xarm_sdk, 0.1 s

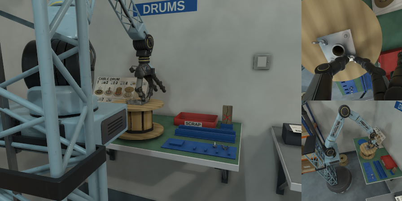R 706 8 1022, 4 -2 -100, 92 -39 5, 15, tips 0 -19 178, 30 124 157, 0 19 180, -30 124 157. Base. Camera -392 -371 1231, 93 30 -20, 30 -95 -1
arm.set_servo_cartesian([705.9, 7.9, 1021.8, 177.4, -0.2, 67.0])
arm.set_gripper_position(84)
arm.move_thumb(0.0, -19.0, 178.0)
arm.move_index(30.3, 124.2, 157.1)
arm.move_middle(0.0, 19.3, 179.7)
arm.move_ring(-30.3, 124.4, 157.0)
base.move(0.0, 0.0, 0.0)

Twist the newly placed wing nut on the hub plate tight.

arm.set_servo_cartesian([708.6, 8.8, 1021.7, 177.0, 0.1, 60.2])
arm.set_gripper_position(1)
arm.move_thumb(0.0, -13.6, 173.6)
arm.move_middle(0.0, 12.5, 176.3)
arm.move_ring(-30.3, 124.4, 157.6)
base.move(0.1, 0.0, 0.0)
